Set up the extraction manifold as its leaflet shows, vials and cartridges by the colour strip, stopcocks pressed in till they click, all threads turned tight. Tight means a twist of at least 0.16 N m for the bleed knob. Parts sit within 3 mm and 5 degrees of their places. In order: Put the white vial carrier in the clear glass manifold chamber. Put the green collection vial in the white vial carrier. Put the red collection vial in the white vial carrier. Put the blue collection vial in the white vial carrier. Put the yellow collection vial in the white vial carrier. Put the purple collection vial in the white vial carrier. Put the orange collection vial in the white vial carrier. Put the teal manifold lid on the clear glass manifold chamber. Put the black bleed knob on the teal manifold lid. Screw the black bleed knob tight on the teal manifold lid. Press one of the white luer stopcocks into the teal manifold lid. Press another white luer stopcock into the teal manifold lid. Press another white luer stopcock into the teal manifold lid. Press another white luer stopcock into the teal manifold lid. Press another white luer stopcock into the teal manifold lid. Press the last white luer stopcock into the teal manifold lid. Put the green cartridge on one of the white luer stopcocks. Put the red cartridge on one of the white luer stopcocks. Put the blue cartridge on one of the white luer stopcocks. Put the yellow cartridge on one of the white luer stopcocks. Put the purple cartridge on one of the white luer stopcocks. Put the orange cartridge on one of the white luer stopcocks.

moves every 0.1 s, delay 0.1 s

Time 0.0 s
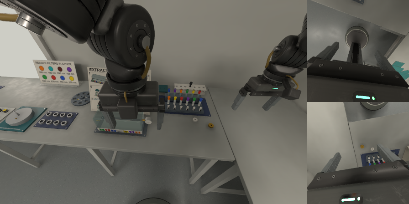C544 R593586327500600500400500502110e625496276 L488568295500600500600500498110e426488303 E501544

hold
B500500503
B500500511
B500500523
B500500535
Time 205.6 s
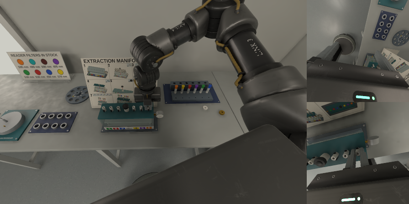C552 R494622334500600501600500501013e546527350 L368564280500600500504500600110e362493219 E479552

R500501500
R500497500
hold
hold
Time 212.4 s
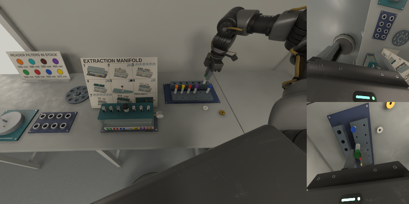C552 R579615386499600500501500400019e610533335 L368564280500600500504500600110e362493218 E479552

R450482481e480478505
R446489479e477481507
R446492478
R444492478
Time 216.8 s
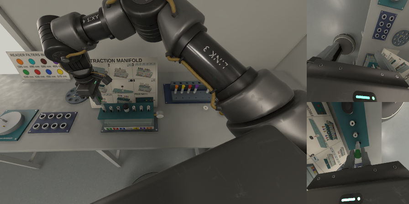C552 R439607333500600499501499400019e499519325 L368564280500600500504500600110e362493218 E479552

hold
hold
R501502500500500500511
hold
hold
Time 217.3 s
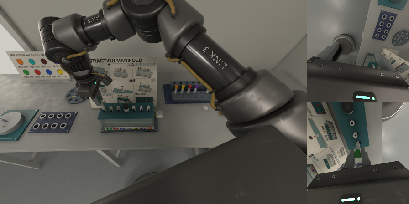C552 R439607333499600499501499400019e499519325 L368564280500600500504500600110e362493218 E479552

hold
hold
hold
hold
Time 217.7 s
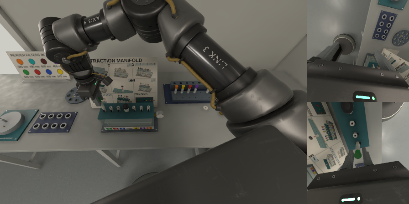C552 R439608333499600499501499400030e499519325 L368564280500600500504500600110e362493218 E479552

hold
R500496500
R500491500
R500483500
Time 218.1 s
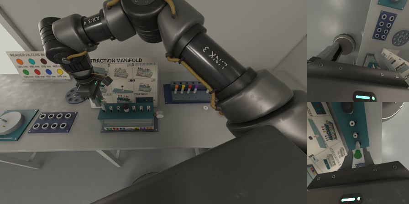C552 R439607333499600499501499400030e499519325 L368564280500600500504500600110e362493218 E479552

R500474500
R512474502500500500503
R532483504e531480514
R552497507
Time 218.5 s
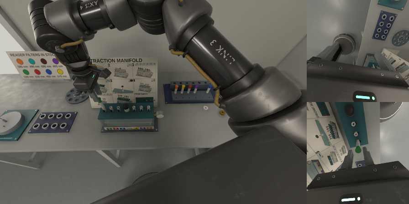C552 R442598333499600499501499400031e501514324 L368564280500600500504500600110e363493218 E479552

R560507509
R562512510
R560515512500500499500
R557515515e550503522
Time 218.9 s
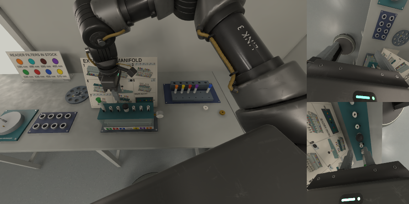C552 R464601336499600499501499400033e521510335 L368563279500600500504500600110e362493218 E479552

R555515520e549503518
R555514525e550506516
R554515528e549508513
R554515531e548508510
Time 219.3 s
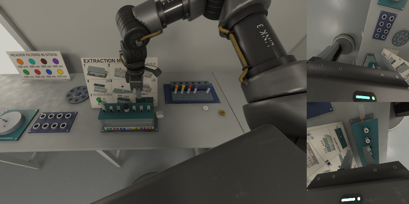C552 R486607345500600500501500400033e541513343 L368564280500600500504500600110e362493218 E479552

R553515530
R553514531
R552514530
R552515531
